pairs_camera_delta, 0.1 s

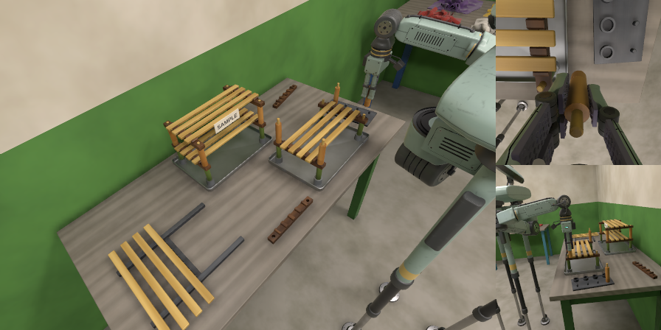R 466 -280 1026, 10 68 73, 67 -59 45, 20. Base. Camera 1552, -10 -68 -73

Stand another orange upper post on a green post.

position x=-22 y=+15 z=-30 rotation rx=-0.5 ry=-0.2 rz=+0.2 grip=-20 | base forward=+0 left=+0 turn_left=+0.0
